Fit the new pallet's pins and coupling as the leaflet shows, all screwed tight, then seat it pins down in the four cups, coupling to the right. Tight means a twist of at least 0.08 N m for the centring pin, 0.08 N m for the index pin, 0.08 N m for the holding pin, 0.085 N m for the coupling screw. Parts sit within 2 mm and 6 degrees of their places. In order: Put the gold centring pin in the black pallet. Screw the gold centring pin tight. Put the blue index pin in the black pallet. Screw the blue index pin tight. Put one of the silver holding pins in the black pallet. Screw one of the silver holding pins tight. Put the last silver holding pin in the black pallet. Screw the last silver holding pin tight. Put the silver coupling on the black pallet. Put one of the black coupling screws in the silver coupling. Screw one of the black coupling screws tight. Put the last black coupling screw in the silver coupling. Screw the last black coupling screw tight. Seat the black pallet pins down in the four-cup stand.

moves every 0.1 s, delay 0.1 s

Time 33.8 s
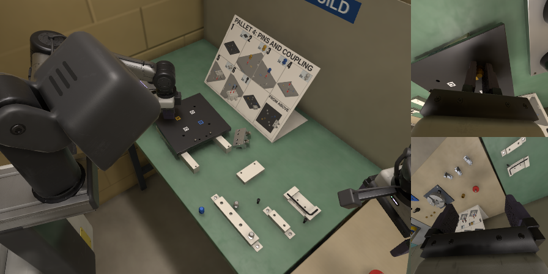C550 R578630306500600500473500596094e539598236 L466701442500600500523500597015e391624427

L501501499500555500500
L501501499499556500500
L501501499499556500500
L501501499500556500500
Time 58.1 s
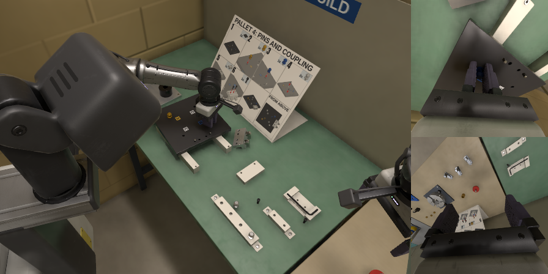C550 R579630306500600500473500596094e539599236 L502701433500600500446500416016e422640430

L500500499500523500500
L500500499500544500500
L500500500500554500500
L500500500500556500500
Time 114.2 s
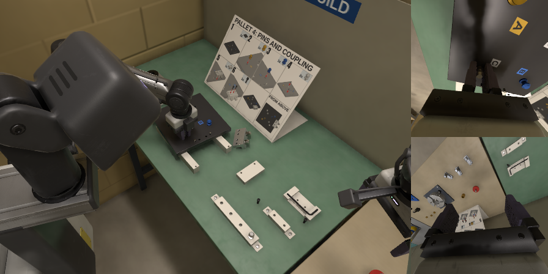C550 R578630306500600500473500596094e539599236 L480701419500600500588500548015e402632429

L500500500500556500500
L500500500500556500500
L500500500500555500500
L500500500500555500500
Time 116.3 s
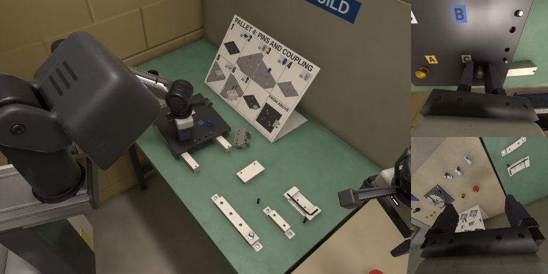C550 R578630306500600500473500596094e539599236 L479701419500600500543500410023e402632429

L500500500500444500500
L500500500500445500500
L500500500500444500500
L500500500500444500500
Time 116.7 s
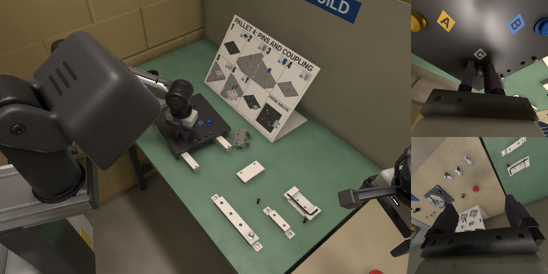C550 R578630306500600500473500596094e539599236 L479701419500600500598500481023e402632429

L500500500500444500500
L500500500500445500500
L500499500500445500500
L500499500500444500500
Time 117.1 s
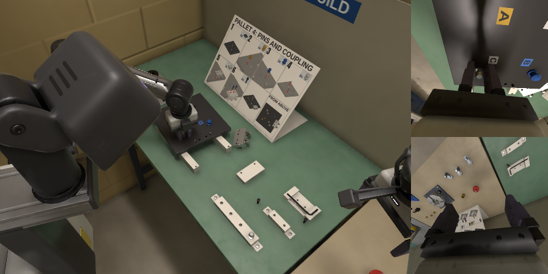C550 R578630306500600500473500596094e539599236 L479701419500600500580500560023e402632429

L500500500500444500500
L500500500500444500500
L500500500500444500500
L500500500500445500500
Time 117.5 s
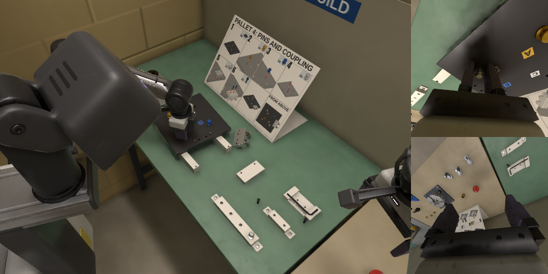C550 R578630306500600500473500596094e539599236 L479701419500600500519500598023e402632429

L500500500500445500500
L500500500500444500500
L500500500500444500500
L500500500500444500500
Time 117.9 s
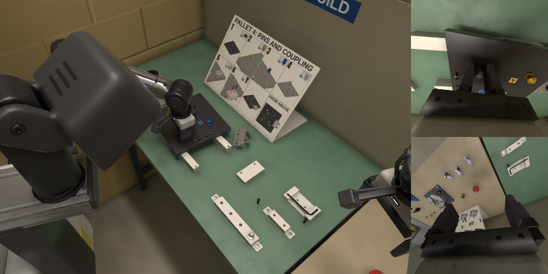C550 R578630306500600500473500596094e539599236 L479701419500600500432500573023e402632429

L500500500500444500500
L500500500500445500500
L500500500500445500500
L500500500500444500500
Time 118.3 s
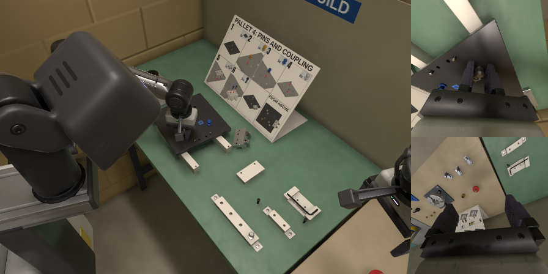C550 R578630306500600500473500596094e539599236 L479701419500600500400500499023e402632429

L500500500500444500500
L500500500500448500500
L500500500500468500500
L500500500500489500500
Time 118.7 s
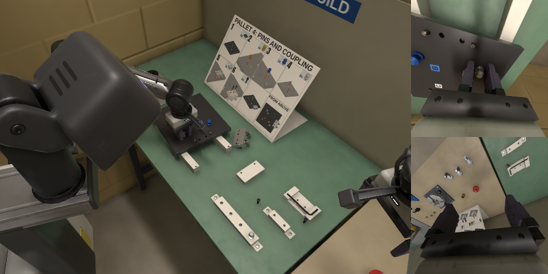C550 R578630306500600500473500596094e539599236 L479701419500600500429500429023e402632429

hold
L500500500500500499477
hold
L499499500500500500500
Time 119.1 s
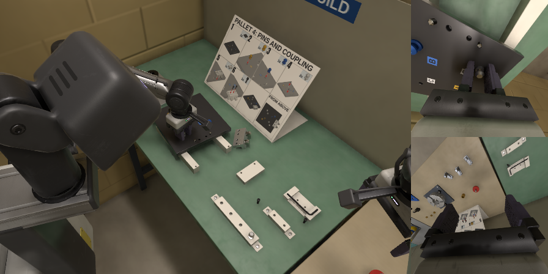C550 R578630306500600500473500596094e539599236 L480701419500600500432500427023e402632429

L500500500
hold
hold
L500500500500504500500
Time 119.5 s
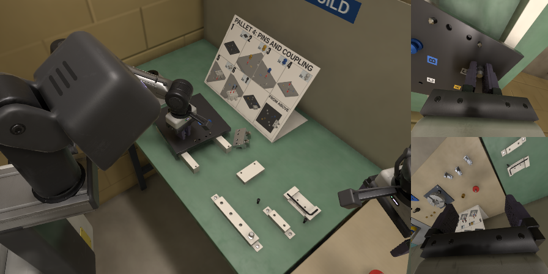C550 R578630306500600500473500596094e539599236 L479701419500600500432500427015e402632429

L500500500500523500500
L500500500500544500500
L500500500500554500500
L500500500500555500500
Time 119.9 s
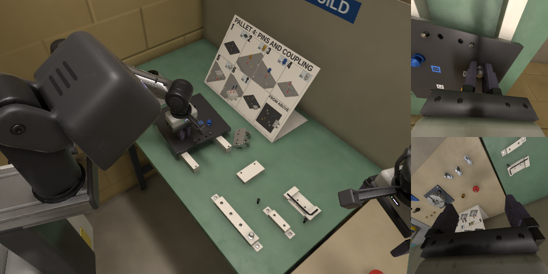C550 R578630306500600500473500596094e539599236 L479701419500600500407500463015e402632429

L500500500500555500500
L500500499500556500500
L500500499500556500500
L500500500500556500500
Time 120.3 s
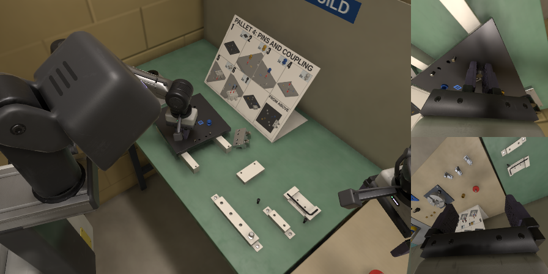C550 R579630306500600500473500596094e539599236 L480701419500600500410500544015e402632429

L499500500500556500500
L499500500500556500500
L499500500500556500500
L499500500500555500500
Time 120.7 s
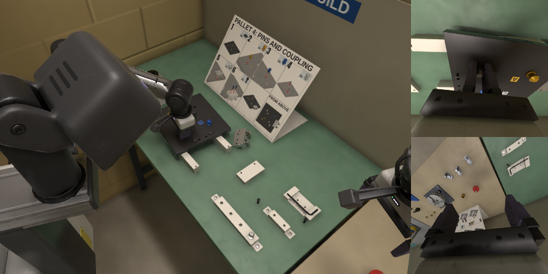C550 R579630306500600500473500596094e539599236 L480701419500600500462500593015e402632429

L499500500500555500500
L499500500500555500500
L499500500500556500500
L499500501500556500500
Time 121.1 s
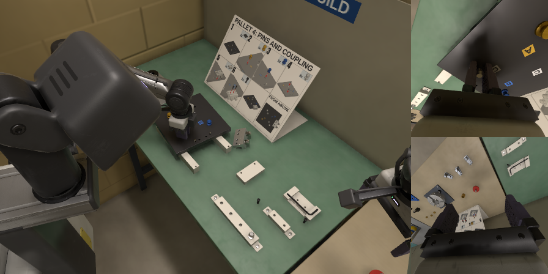C550 R579630306500600500473500596094e539599236 L480701419500600500552500585015e402632429

L499500501500556500500
L499500501500556500500
L499500501501555500500
L500500501501555500500
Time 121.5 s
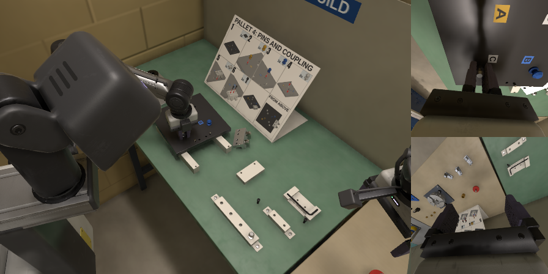C550 R579630306500600500473500596094e539599236 L479701419500600500598500518015e402632429

L500500501500556500500
L500501501500556500500
L500501501500556500500
L500501501500556500500
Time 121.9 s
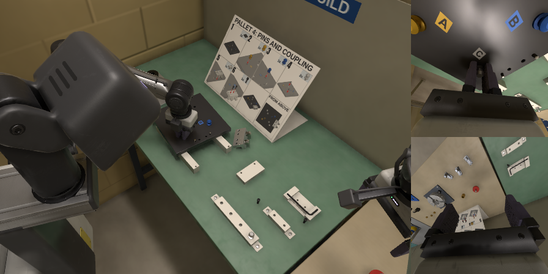C550 R578630306500600500473500596094e539599236 L479701419500600500580500439015e402632429

L500501501500555500500
L500501501500551500500
L500501501500533500500
hold
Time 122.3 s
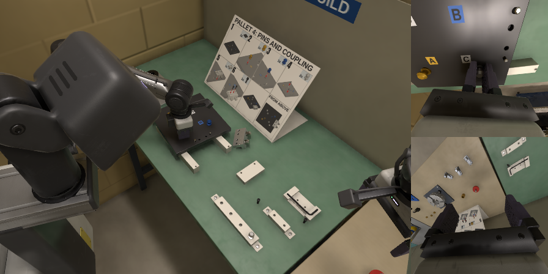C550 R578630306500600500473500596094e539599236 L479701419500600500515500401015e402632429

hold
hold
L500500500500500500500
hold
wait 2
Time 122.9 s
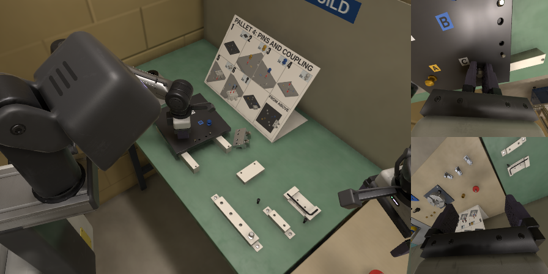C550 R578630306500600500473500596094e539599236 L479701419500600500510500401015e402632429

L500500500500500500510
L500500500500500500508
hold
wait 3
L500500500500491500500
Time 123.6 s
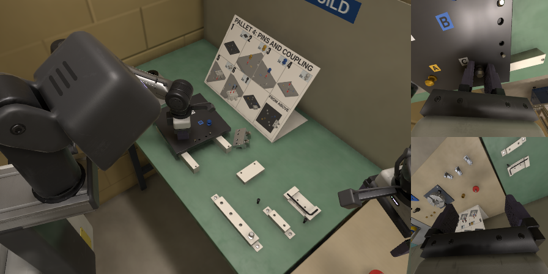C550 R578630306500600500473500596094e539599236 L479701419500600500510500401023e402632429

L500500500500469500500
L501500500500452500500
L501500500500445500500
L500500500500445500500
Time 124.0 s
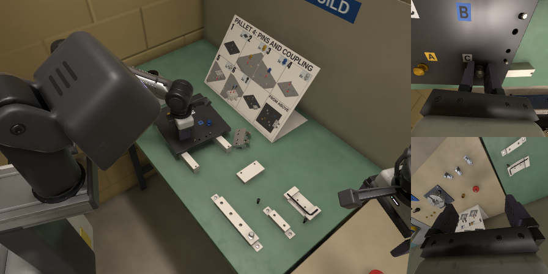C550 R578630306500600500473500596094e539599236 L480701419500600500557500418023e402632429

L499500500500445500500
L500500500500444500500
L500500500500444500500
L500500500500444500500
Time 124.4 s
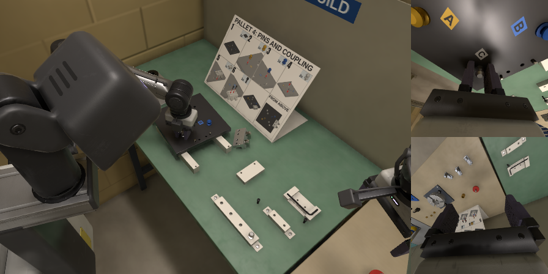C550 R578630306500600500473500596094e539599236 L479701419500600500597500477023e402632429

L500500500500445500500
L500500500500445500500
L500500500500444500500
L500500500500444501500
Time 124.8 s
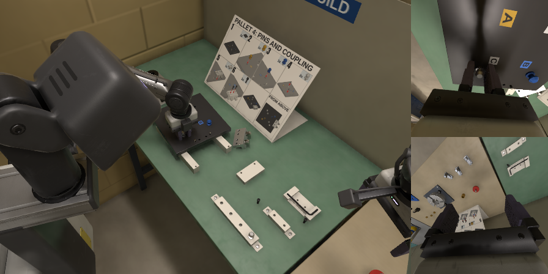C550 R578630306500600500473500596094e539599236 L479701419500600500582500557023e402632429

L500500500500445501500
L500500500500445500500
L500500500500444500500
L500499500500444500500
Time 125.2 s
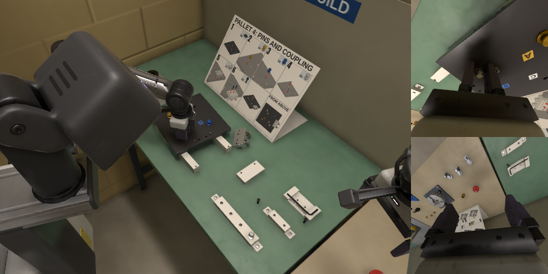C550 R579630306500600500473500596094e539599236 L479701419500600500513500599023e402632429

L500500500500444500500
L500500500500444500500
L500500500500445500500
L500500500500445500500
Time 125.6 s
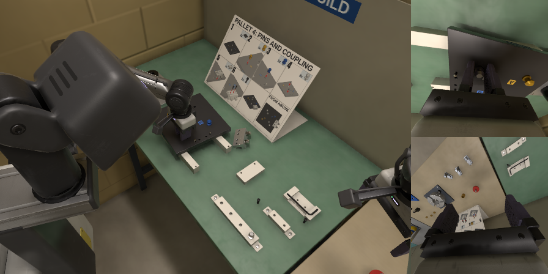C550 R578630306500600500473500596094e539599236 L479701419500600500427500569023e402632429

L500500500500444500500
L500500500500444500500
L500499500500445500500
L500499500500445500500
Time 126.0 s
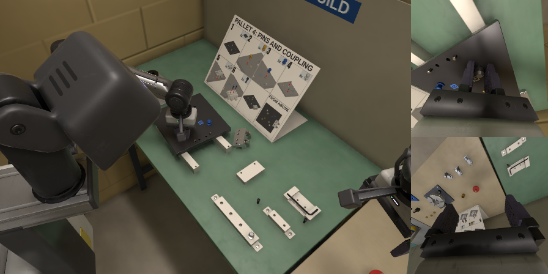C550 R578630306500600500473500596094e539599236 L479701419500600500400500503023e402632429

L500500500500444500500
L500500500500452500500
L500500500500474500500
hold
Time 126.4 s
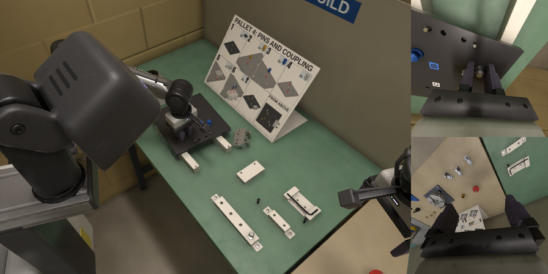C550 R578630306500600500473500596094e539599236 L479701419500600500427500431023e401632429

hold
L500500500500501500477
hold
hold
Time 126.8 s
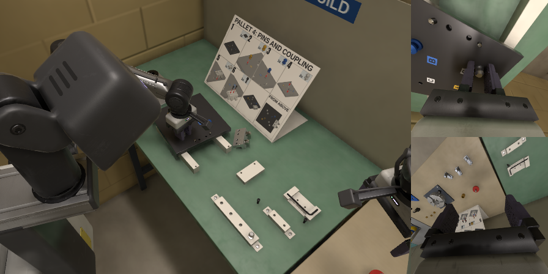C550 R578630306500600500473500596094e539599236 L479701419500600500432500427023e401632429

hold
hold
hold
L500500500500508500500
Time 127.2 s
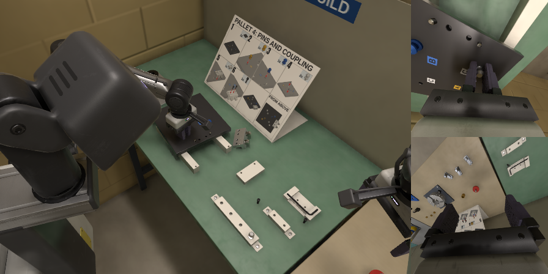C550 R578630306500600500473500596094e539599236 L479701419500600500432500427015e401632429

L500500500500530500500
L500500500500548500500
L500500500500554500500
L500500500500555500500
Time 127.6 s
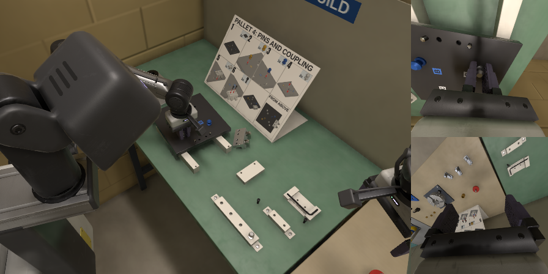C550 R578630306500600500473500596094e539599236 L479701419500600500405500469015e402632429

L500500500500556500500
L500500500500556500500
L500500500500556500500
L500500500500556500500
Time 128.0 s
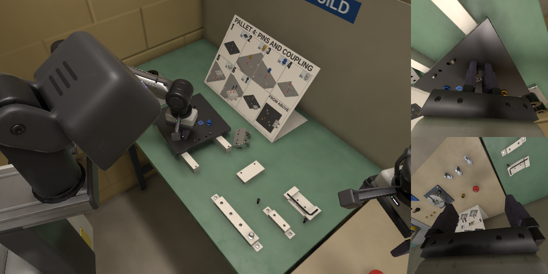C550 R578630306500600500473500596094e539599236 L479701419500600500408500540015e402632429

L500500500500555500500
L500500500500555500500
L500500500500556500500
L500500500500556500500
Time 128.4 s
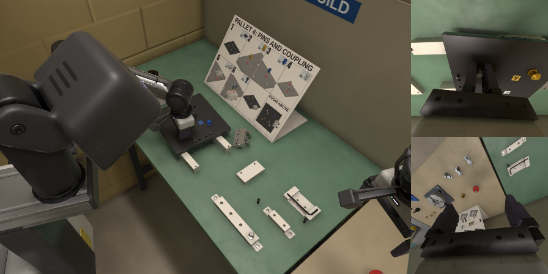C550 R578630306500600500473500596094e539599236 L480701419500600500467500595015e402632429

L500500500500556500500
L500500500500556500500
L500500500500556500500
L500500500500555500500
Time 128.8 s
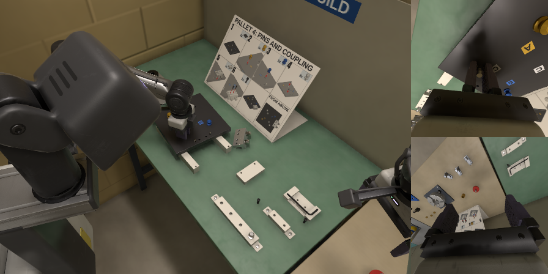C550 R578630306500600500473500596094e539599236 L480701419500600500558500582015e402632429

L500500500500555500500
L500499501500556500500
L500499501500557500500
L500500500500557500500
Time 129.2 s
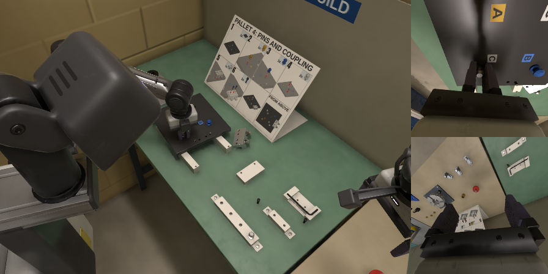C550 R578630306500600500473500596094e539599236 L479701419500600500597500523015e402632429

L500500500500557500500
L500500500500556500500
L500500500500556500500
L500500500500557500500
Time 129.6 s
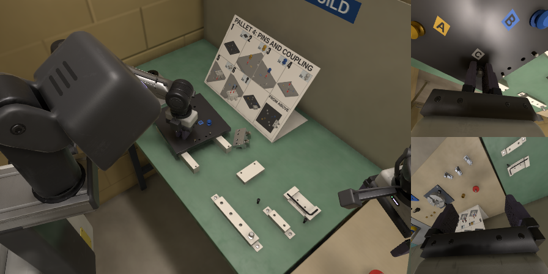C550 R578630306500600500473500596094e539599236 L480701419500600500583500443015e402632429

L499500500500556500500
L499500500500548500500
L500500500500527500500
hold
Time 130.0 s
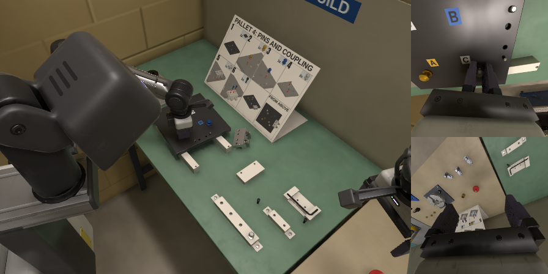C550 R579630306500600500473500596094e539599236 L479701419500600500518500402015e402632429

hold
L500500500500500500510
L500500500500500500508
hold
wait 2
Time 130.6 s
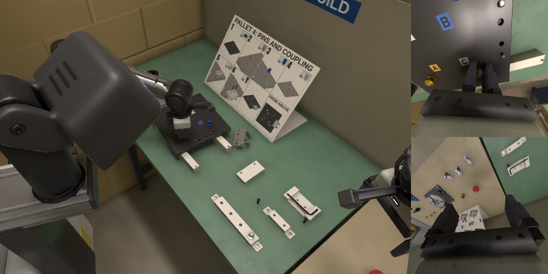C550 R578630306500600500473500596094e539599236 L479701419500600500511500401018e402632429

hold
L500499500500500500508
L500489499500495500500
L502477498500488500500
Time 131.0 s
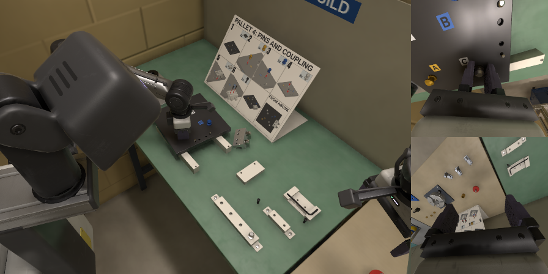C550 R578630306500600500473500596094e539599236 L479701419500600500512500401023e402632429

L507479489500476500500
L514489475500464500500
L520497464500456500500
L523500459500453500500
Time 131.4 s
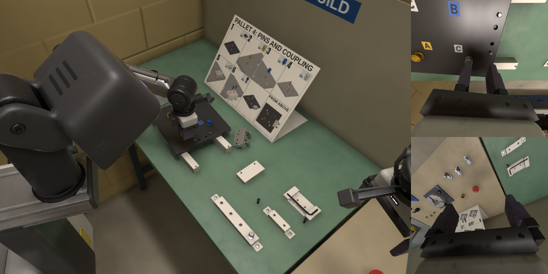C550 R578631306500600500473500596094e539599236 L485693410500600500559500419031e406640429

L524500459500452500500e534548492
L524500459500451500500
L524500459500451500500
L524501458500452500500e543527487
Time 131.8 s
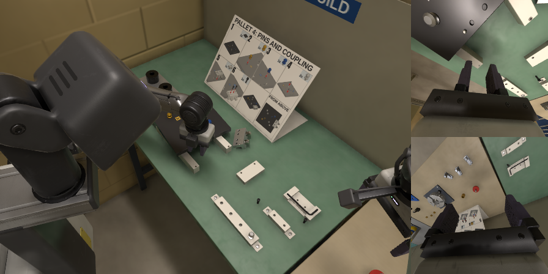C550 R578630306500600500473500596094e539599236 L495693392500600500598500479031e422660425

L524501458500452500500e544511490
L524499459500452500500e544504491
L523500458499452500500e544502489
L523500458499451500500e544496489
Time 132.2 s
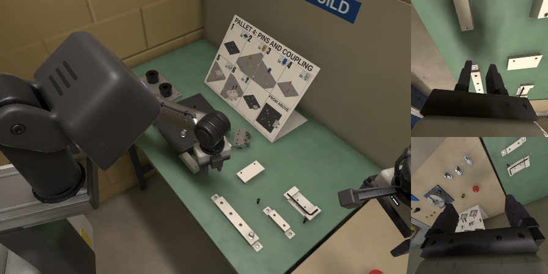C550 R578631306500600500473500596094e539599236 L506693374500600500588500548031e441663420

L523500459500451500500e544496486
L524499459500452500500e544496483
L524500458499451500500e543497480
L523500458499451500500e541495478
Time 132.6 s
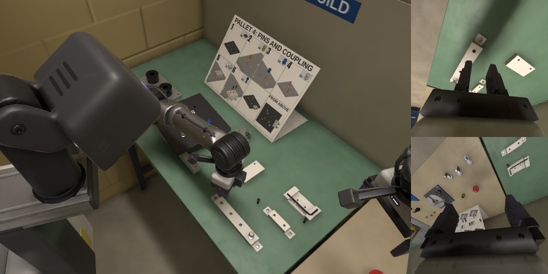C550 R578630306500600500473500596094e539599236 L515693358500600500542500591031e456662416

L522501460500452500500e539497475
L522502462500452500500e535498475
L520505466500454499500e528505474
L517508470500458499500e521512474
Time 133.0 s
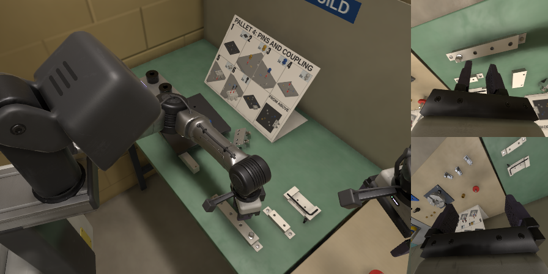C550 R579630306500600500473500596094e539598236 L526694340500600500464500593031e476661402

L512514476500464500500
L509518482500471500500
L506513490500482499500
hold
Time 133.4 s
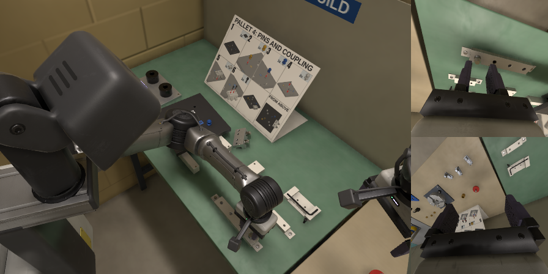C550 R578631306500600500473500596094e539598236 L531700332500600500430500571031e480666395

hold
L500499500500500500500
hold
L500503500
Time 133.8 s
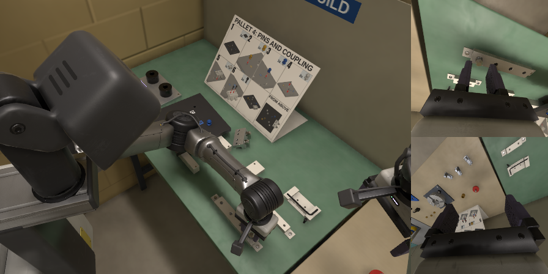C550 R578630306500600500473500596094e539598236 L531701331500600500428500569031e480668394

L500512501
L500519501
L500521500
L500517500
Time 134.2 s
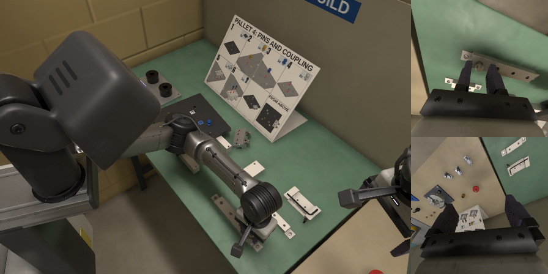C550 R578630306500600500473500596094e539598236 L531706332500600500428500569031e479669394

L500509500
hold
hold
L500500500500500500469
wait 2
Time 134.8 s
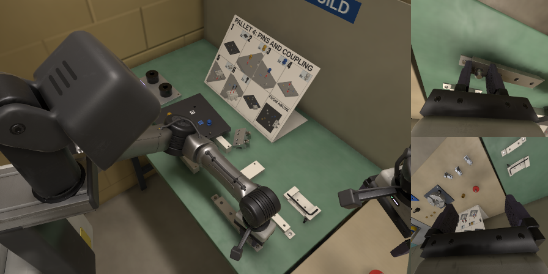C550 R578630306500600500473500596094e539598236 L531710332500600500428500569031e478671393

hold
hold
hold
hold
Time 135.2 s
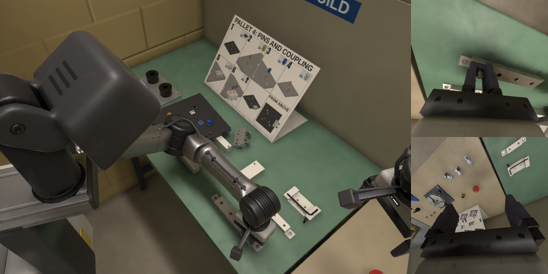C550 R578630306500600500473500596094e539598236 L531710332500600500428500569015e478671393

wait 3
L500486500500497500500
L500471501500493500500e506487504
L499459506500486500500e509471512
L496457513500479500500e506460520
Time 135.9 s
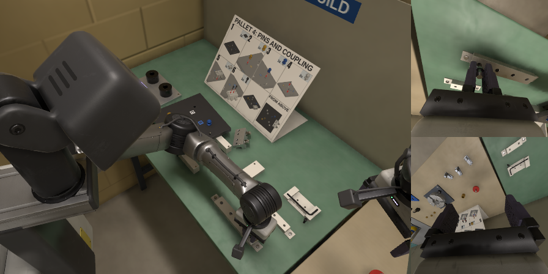C550 R578631306500600500473500596094e539599236 L531704332500600500424500565015e479669394

L491470529500477500500e489471528
L486487544499477501500e472486533
L482498551499478501500e463494534
L482500551500479500500e460495532
